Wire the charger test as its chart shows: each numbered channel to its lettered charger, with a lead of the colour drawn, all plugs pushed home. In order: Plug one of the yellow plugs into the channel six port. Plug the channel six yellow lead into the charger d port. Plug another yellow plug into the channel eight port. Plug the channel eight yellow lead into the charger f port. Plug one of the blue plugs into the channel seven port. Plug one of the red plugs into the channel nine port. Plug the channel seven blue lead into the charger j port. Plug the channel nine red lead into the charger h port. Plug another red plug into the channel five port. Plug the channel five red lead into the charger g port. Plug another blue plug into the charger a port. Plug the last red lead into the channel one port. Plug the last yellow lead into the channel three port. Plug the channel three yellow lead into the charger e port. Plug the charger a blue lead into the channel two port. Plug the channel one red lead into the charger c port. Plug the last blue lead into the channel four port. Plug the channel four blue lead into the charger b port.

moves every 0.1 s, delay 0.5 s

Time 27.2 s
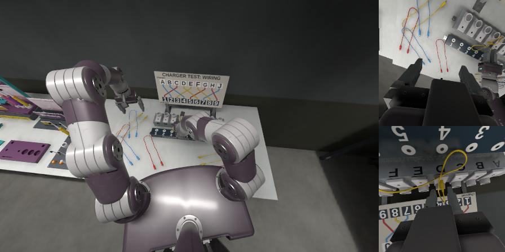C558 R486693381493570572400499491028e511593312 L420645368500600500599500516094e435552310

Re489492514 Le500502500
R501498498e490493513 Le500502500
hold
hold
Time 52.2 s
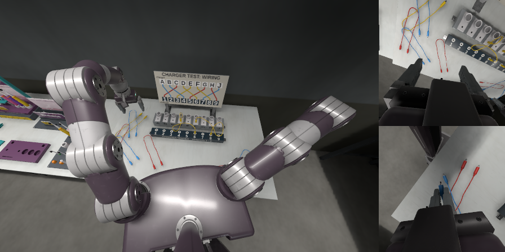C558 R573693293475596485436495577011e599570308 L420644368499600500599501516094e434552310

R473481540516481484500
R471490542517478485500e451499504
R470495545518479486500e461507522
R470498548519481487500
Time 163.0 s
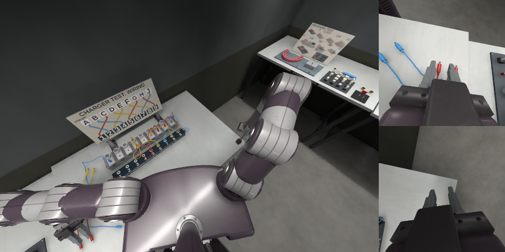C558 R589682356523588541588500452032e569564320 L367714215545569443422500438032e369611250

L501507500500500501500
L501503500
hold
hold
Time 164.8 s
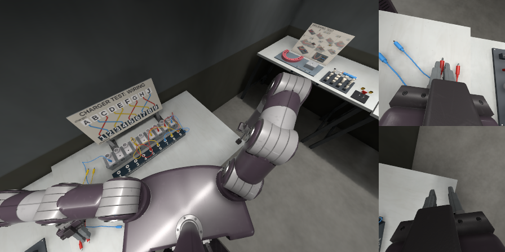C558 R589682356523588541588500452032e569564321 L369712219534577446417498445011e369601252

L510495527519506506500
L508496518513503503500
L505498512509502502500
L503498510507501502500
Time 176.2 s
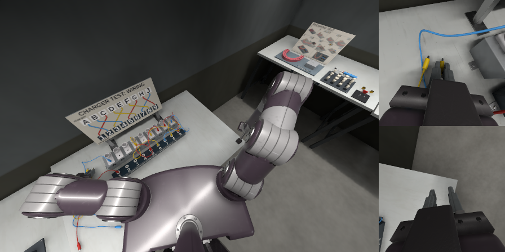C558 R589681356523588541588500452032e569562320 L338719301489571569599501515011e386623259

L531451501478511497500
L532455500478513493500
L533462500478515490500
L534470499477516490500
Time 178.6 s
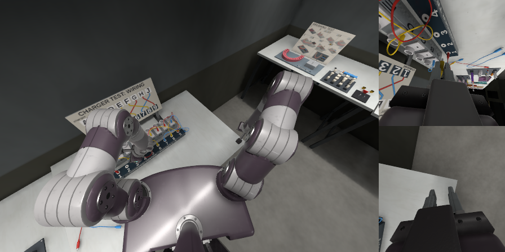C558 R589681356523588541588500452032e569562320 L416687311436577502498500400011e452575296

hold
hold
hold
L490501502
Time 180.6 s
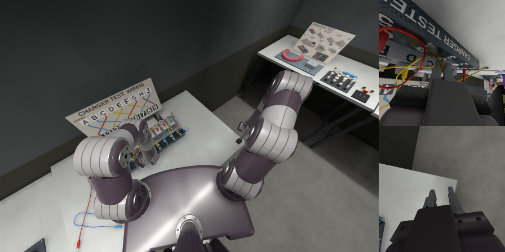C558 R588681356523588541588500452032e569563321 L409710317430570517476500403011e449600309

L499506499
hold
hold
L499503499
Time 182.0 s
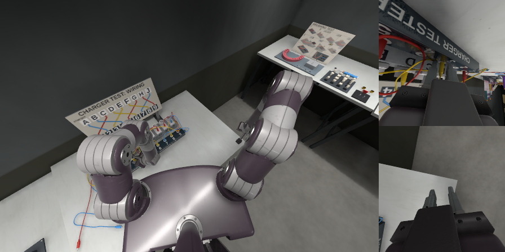C558 R588681356523588541588500452032e569562321 L409712317431570517476500403028e450602309

L507452490500480485504
L495462489501474485500
L483475490501470486500
L477486491502468486500
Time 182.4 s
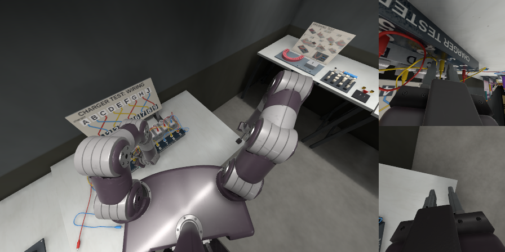C558 R589681356523588541588500452032e569562320 L411706316432572516477500403028e451592306

L475493492504468487500
L473495491502468490500
L471495490499468492500
L471496490497468492500
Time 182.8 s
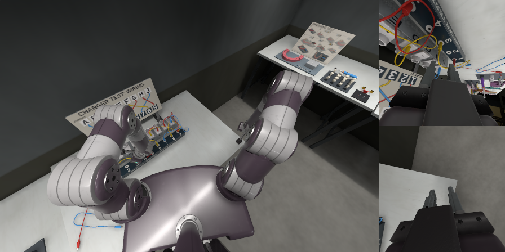C558 R588681356522588541588500452032e569562321 L411688312447585499508504400032e441569303

L471497490497469491500
L473498493500469489500
L475499494503469489500
L475499496507470489500
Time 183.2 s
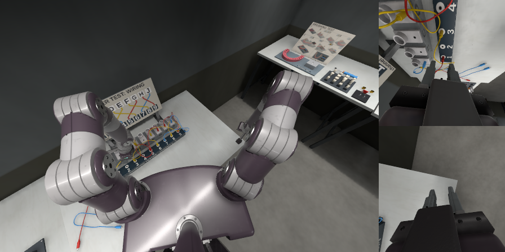C558 R589681356523588541588500452032e569562321 L400685309469593481555501416032e424564305

L475499497511471490500
L474500498514472493500
L472500500516473496500
L470500500517474499500
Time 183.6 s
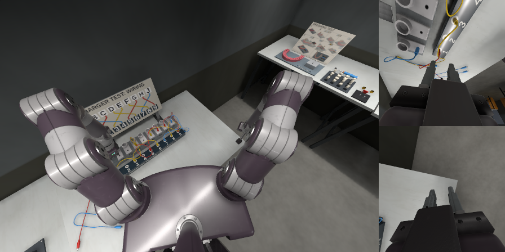C558 R589681356523588541588500452032e569562320 L388684305497595470587488452032e405565302

L469501500519475502500
L467502500519476506500
L464503499519478510500
L463506498517479513500
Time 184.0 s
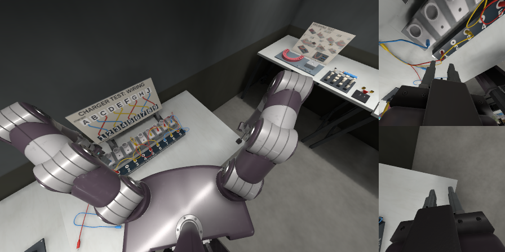C558 R589681356523588541588500452032e570562321 L376684304519598491598480491032e392567290

L460509496515480516500
L458514494513481519500
L458520493512482520500
L460526494515484517500
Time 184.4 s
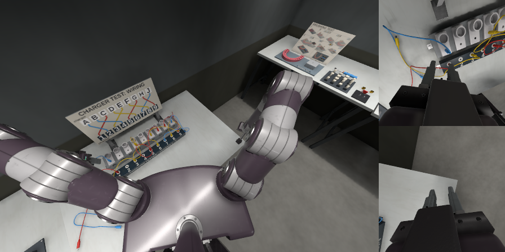C558 R589681356523588541588500452032e570562321 L361685305512596526596482522032e386569277

L464531495518486514500
L478532497514490509500
L493528499507495505500
L500516500
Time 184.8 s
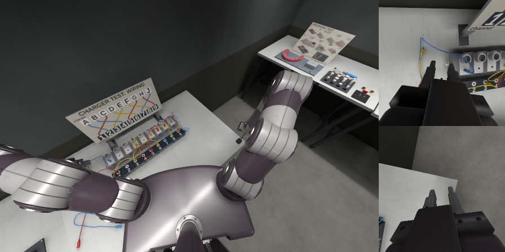C558 R589681356523588541588500452032e569562321 L343691303478586545588497548032e387582269

hold
hold
hold
L502500500
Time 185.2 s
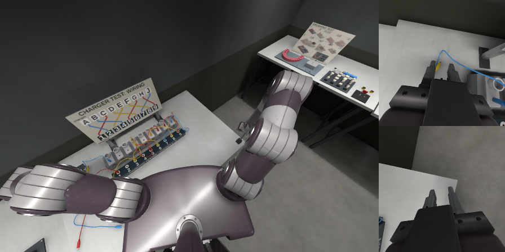C558 R589681356523588541588500452032e570562321 L330704302456570556578499562032e387604265

hold
L500491500499503500500
L499477501499508499500
L497482503499516499500
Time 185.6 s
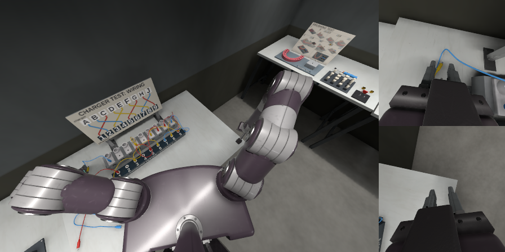C558 R589681356523588541588500452032e569562321 L329707301455569556578500563032e387605264

L495506505499526500500
L496527503499526499500
L499533501500516499500
L501525500501507500500
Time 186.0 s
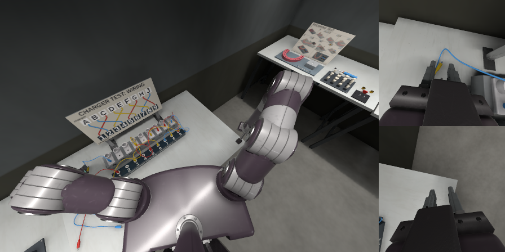C558 R589681356523588541588500452032e570562321 L330704302457570557580500560032e387601264

L502510499
hold
L501498499500500501500
hold
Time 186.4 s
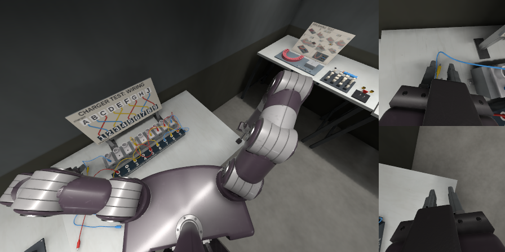C558 R589681356523588541588500452032e570562321 L328709303479571567595500531032e379613262

hold
L500505500500500500493
L500511500
L500514500
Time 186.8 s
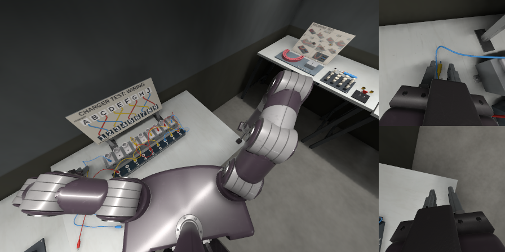C558 R589681356523588541588500452032e569562321 L328714303481571568596500527032e378616261

L499513500499500500500
L500508500
L501503499
L501500499
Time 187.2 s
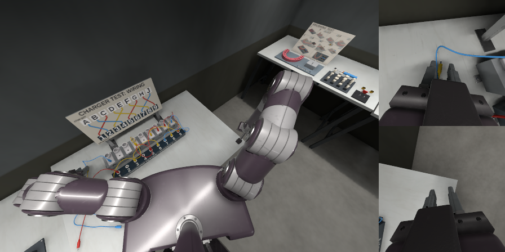C558 R589681356523588541588500452032e570562321 L328716303481571568596500527025e378619261

hold
L500498499500500501485
hold
hold
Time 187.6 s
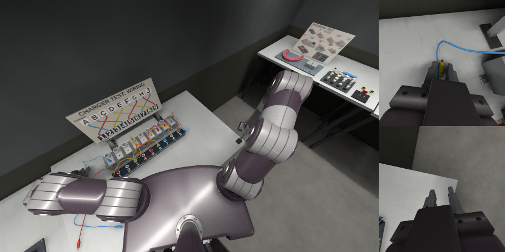C558 R589681356523588541588500452032e570562321 L328721304482571568596500527025e378623261

L501499500500500500497
hold
hold
hold
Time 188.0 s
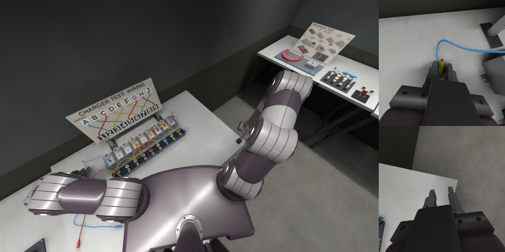C558 R589681356523588541588500452032e570562321 L327721303481571568596501527011e378623261

L505499500
L508499501
L510499502
L509499502500500500505
L506499501
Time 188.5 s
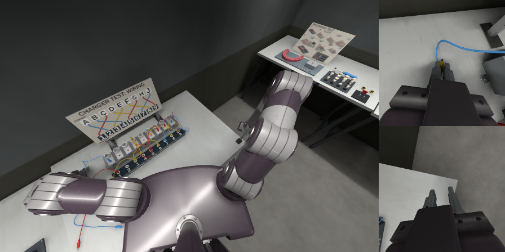C558 R589681356523588541588500452032e570562321 L327721304481571568596501527011e378623261

hold
hold
hold
L500501499
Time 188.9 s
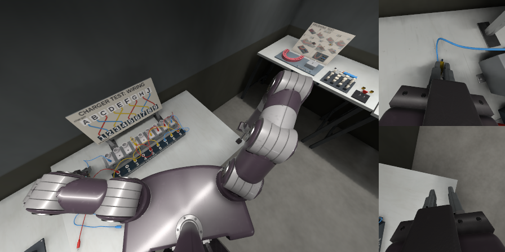C558 R589681356523588541588500452032e569562321 L331721304481571567596501527015e380622262

L501503499
L501502499
L501501499
hold
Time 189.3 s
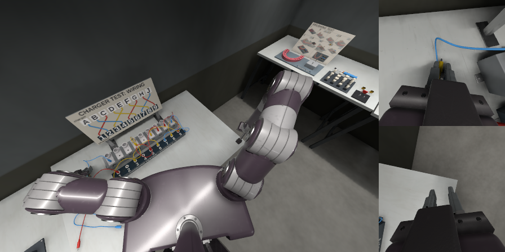C558 R589681356523588541588500452032e570562321 L331721305481571568596501527016e380621262

L501501499500500499484
hold
hold
hold
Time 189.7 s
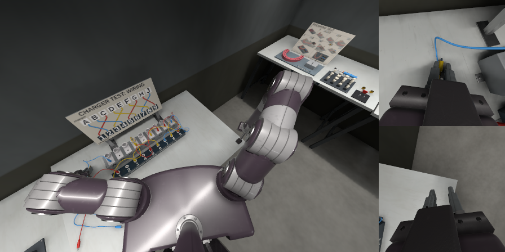C558 R589681356523588541588500452032e569562321 L331722304481571568596501527016e379622262

hold
hold
L501499499500500500510
L501498499500500500505
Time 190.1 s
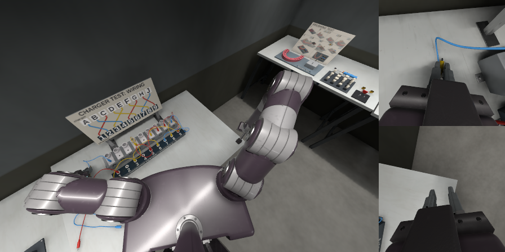C558 R589681356523588541588500452032e569562321 L331722304481571568596500527011e379623262

L502498497
L502499494
hold
L501500498
L501500500500500500484
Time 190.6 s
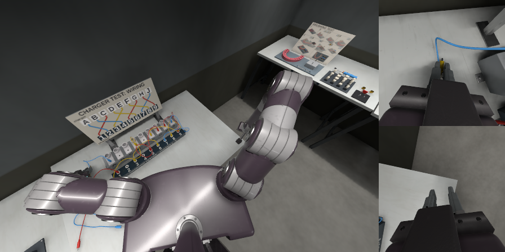C558 R589681356523588541588500452032e569562321 L331721304481571568596500527021e380622262

L501500500
hold
hold
hold
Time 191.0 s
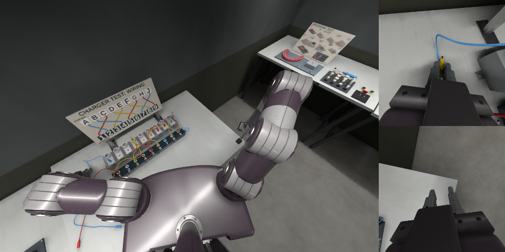C558 R589681356523588541588500452032e570562321 L332721303481571568596500527016e380622261

hold
L501500500500500500526
hold
hold
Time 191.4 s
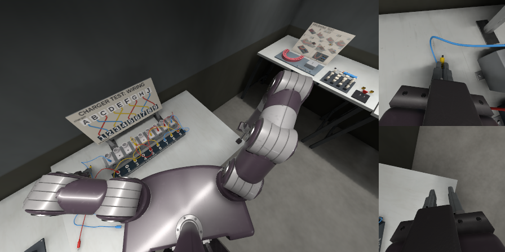C558 R589681356523588541588500452032e569562321 L332722303481571568596500527005e380622261

hold
L501496499
L501489499
L501483499e495482500
